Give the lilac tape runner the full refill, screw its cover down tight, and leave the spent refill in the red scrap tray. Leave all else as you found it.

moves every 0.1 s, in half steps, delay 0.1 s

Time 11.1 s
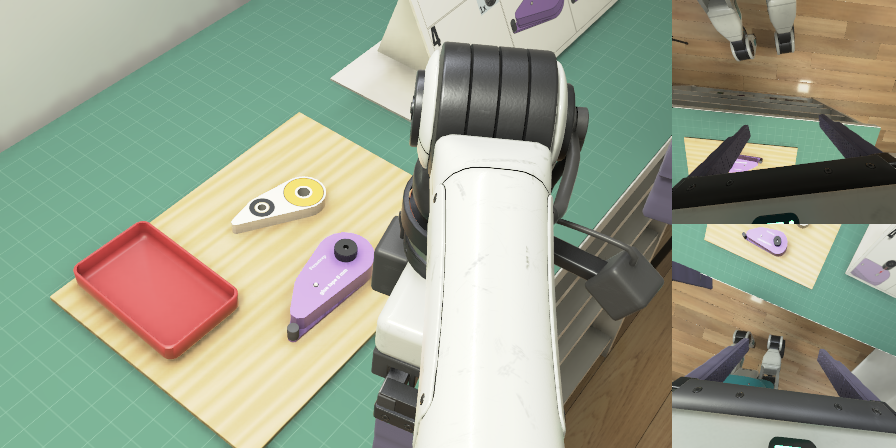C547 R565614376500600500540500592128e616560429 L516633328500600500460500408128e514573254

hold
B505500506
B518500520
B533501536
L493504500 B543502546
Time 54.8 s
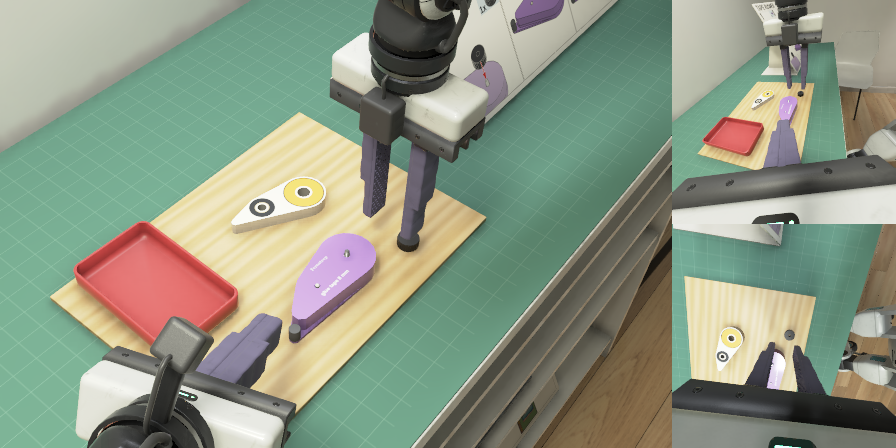C547 R511653393500600500579500438034e572578440 L487643353527549583595500469000e503609230

R446506470e450494467
R469514482e471502482
R485514493
R496508500
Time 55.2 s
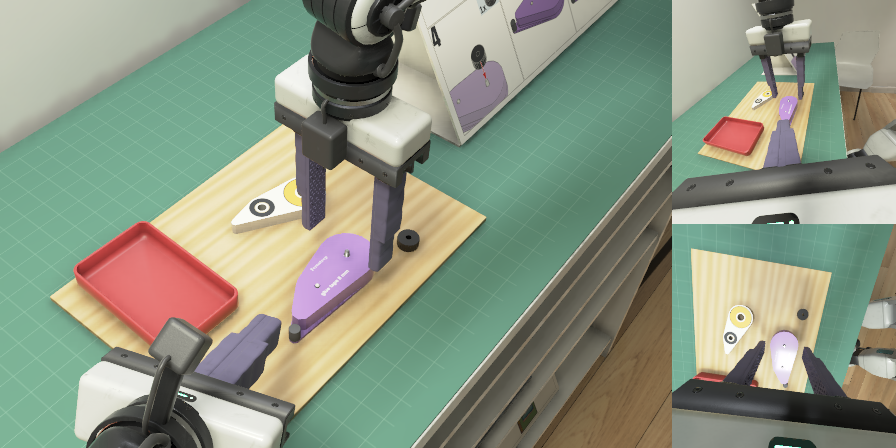C547 R502655387501600500579499438070e560576433 L487643353527549583595500469000e503609230

hold
hold
hold
hold
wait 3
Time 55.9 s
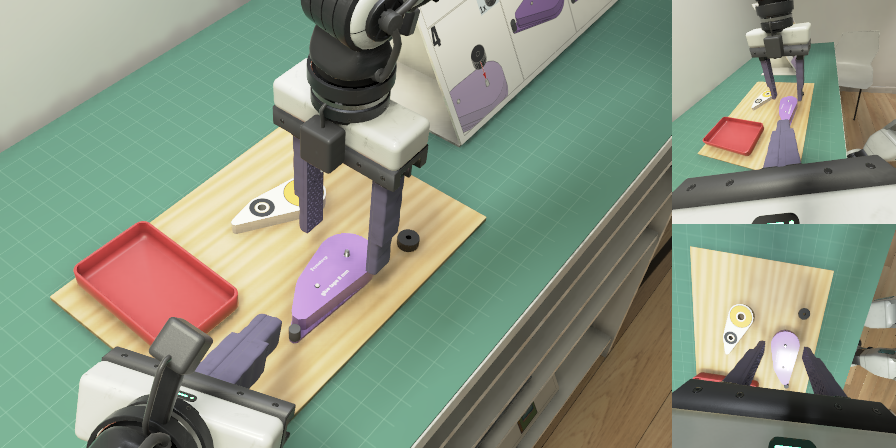C547 R501656387500600500579500438070e560577433 L487643353527549583595500469000e503609230

R501498498
hold
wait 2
R502514501499500502500
R503526499
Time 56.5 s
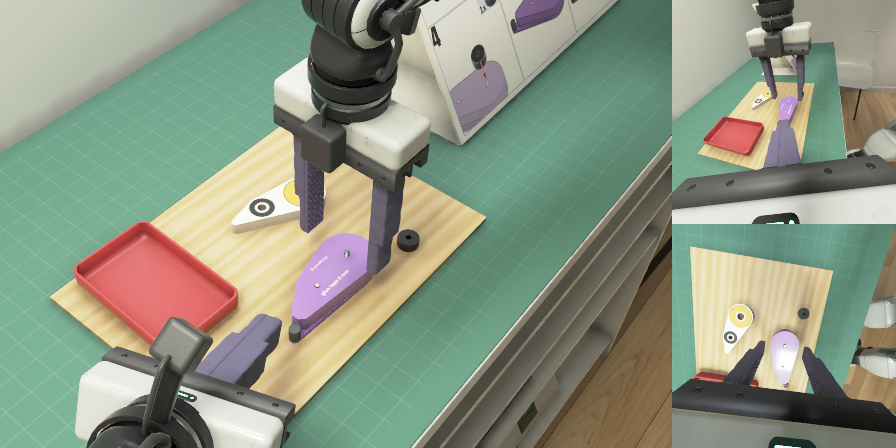C547 R502655387500600500579500438070e560576433 L487643353527549583595500469000e503609230

R503530499
R500528500
R500516500
R500504500
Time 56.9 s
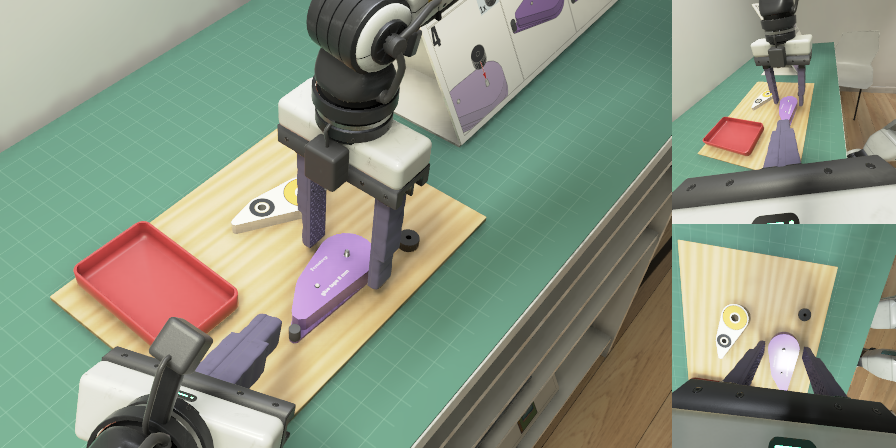C547 R502662387500600500579500439070e560579433 L487643353527549583595500469000e503609230

hold
hold
R500500500500500500460
R500500500500500500460
R500500500500500500460
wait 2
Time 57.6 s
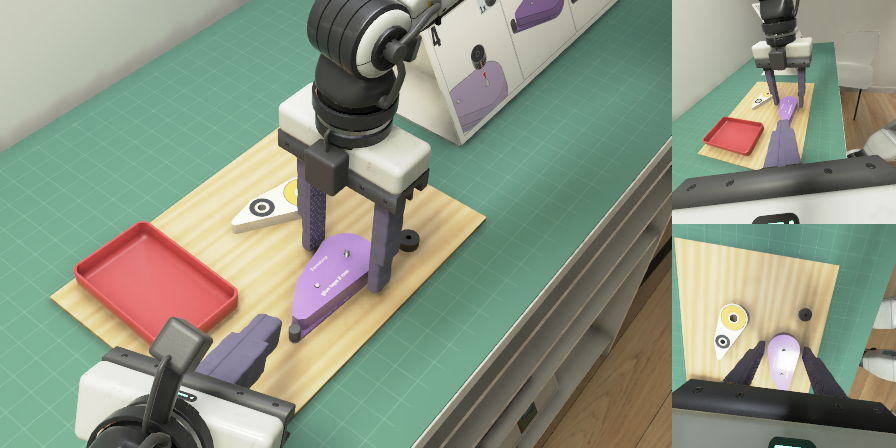C547 R502662387500600500579500438070e560579433 L487643353527549583595500469000e503609230

R500500500500500500460
R500500500500500500490
R500500500500500500490
R500500500500500500490
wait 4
R500484500
R499468502
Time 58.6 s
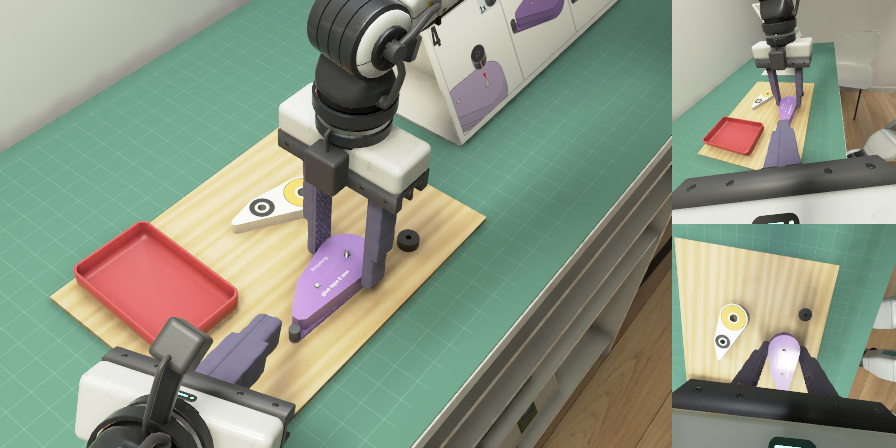C547 R502662387500600500579500438056e560579433 L487643353527549583595500469000e503609230

R501460506
R506464516
R515476543
R524488570e550500530
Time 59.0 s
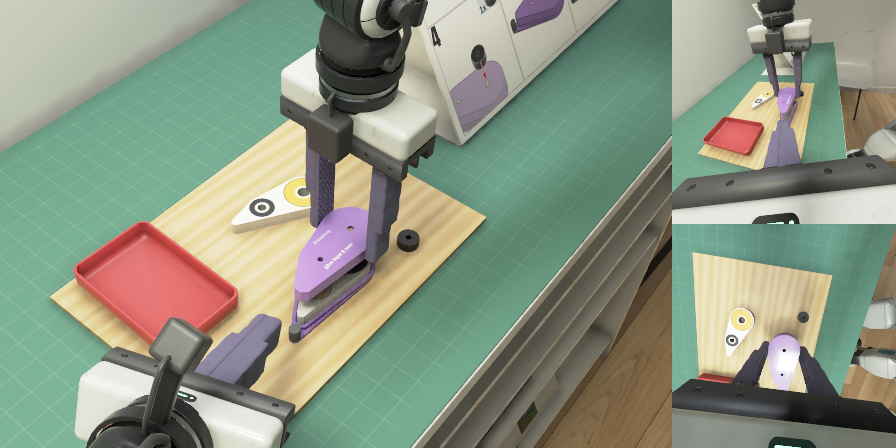C547 R503654390499600500579500439056e562577434 L487643353527549583595500469000e503609230

R531498589
R534500595501500498500
R532506587
R524512570
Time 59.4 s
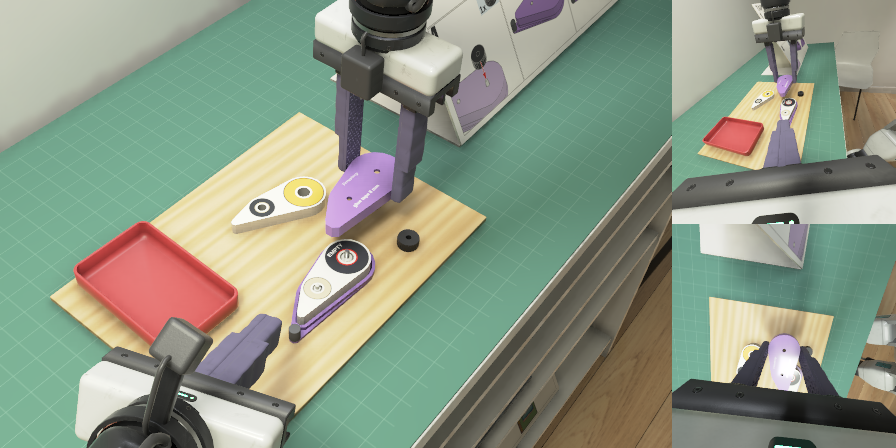C547 R510653409500600499579500439056e576579442 L487643353527549583595500469000e503609230

R514528540
R505540515
R502542504
R500536500
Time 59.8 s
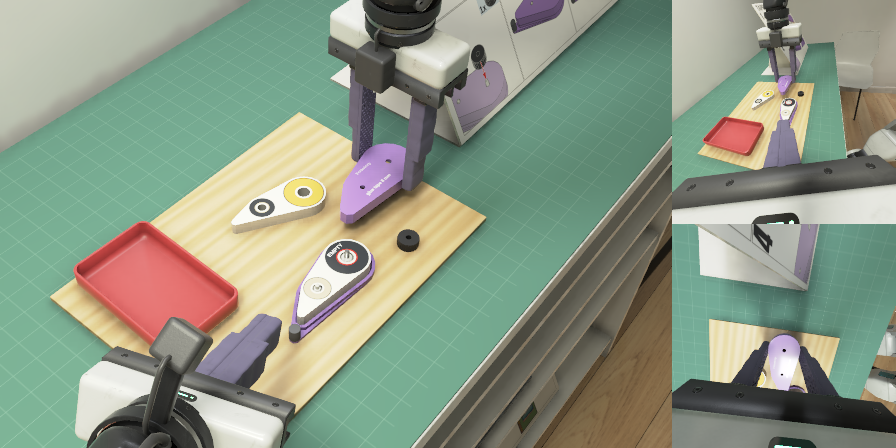C547 R512660417500600500579500439056e582583445 L487643353527549583595500469000e503609230

R500520500e500500500
R498506499
hold
hold
